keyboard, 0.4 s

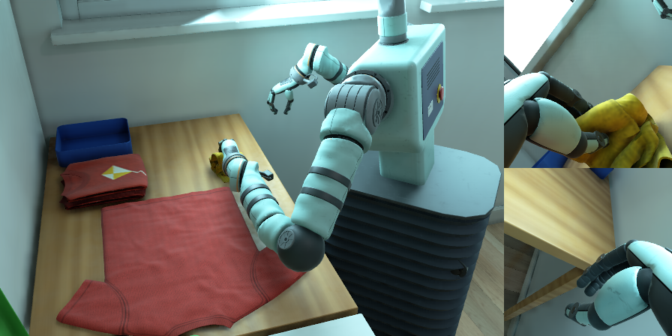R 91 691 1441, 0 100 0, -99 0 14, 19, tips 13 24 105, 18 56 105, 4 55 105. L -71 704 1174, -23 71 66, 24 70 -67, 10, tips 12 -27 105, 17 -50 105, 3 -49 105. Base. Camera 1536, 0 53 85, 100 0 0

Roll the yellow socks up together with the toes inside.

R> x1 L> d4 r5 s10 i1 x10
